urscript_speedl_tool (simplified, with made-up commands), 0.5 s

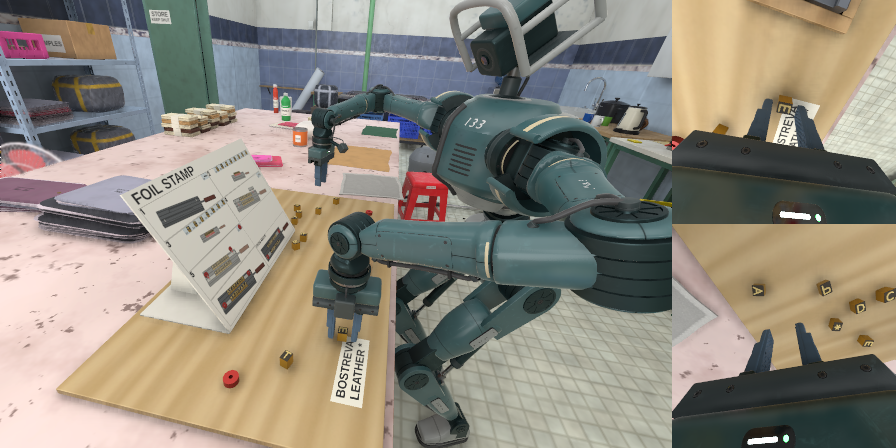R -31 379 1001, -1 100 0, -39 0 -92, 32. L 39 444 395, 0 100 -1, 99 0 -15, 32. Base. Camera 480, 3 48 88, 100 -6 0

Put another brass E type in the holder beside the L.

right: speedl(in_tool([0.000, 0.000, 0.000, 0.00, 0.00, 0.00]), a=5)
right: rq_move(181)
left: speedl(in_tool([0.000, 0.000, 0.000, 0.00, 0.00, 0.00]), a=5)
left: rq_move(234)
set_base([0.000, 0.000, 0.000])
